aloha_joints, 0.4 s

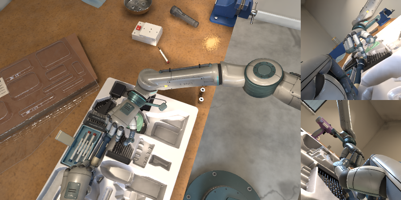R joints 79 15 80 44 13 -64 -84, 641 79 80, 6 62 -78, 4 78 62, 0, tips 58 70 87, 18 50 119, 6 37 87, -8 32 78, -20 32 71. L joints 115 30 11 68 71 -65 -106, 646 201 78, 21 -40 -89, -39 80 -45, 0, tips 22 -45 80, 19 -41 115, 6 -36 86, -9 -32 78, -20 -32 71. Torso joints 765. Camera 440 162 738, 25 -36 -90, -84 -54 -2
[2.010, 0.521, 0.197, 1.194, 1.234, -1.131, -1.848, 0.00, 0.022, -0.045, 0.080, 0.019, -0.041, 0.115, 0.006, -0.036, 0.086, -0.009, -0.032, 0.078, -0.020, -0.032, 0.071, 1.379, 0.261, 1.393, 0.763, 0.223, -1.111, -1.461, 0.00, 0.058, 0.070, 0.087, 0.018, 0.050, 0.119, 0.006, 0.037, 0.087, -0.008, 0.032, 0.078, -0.020, 0.032, 0.071, 0.765]

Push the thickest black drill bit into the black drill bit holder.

[1.948, 0.512, 0.207, 1.148, 1.235, -1.139, -1.850, 0.00, 0.021, -0.045, 0.080, 0.021, -0.038, 0.113, 0.006, -0.036, 0.087, -0.009, -0.032, 0.078, -0.020, -0.032, 0.071, 1.315, 0.208, 1.438, 0.647, 0.273, -1.188, -1.496, 0.00, 0.063, 0.072, 0.083, 0.018, 0.049, 0.119, 0.006, 0.037, 0.087, -0.008, 0.032, 0.078, -0.020, 0.032, 0.070, 0.763]
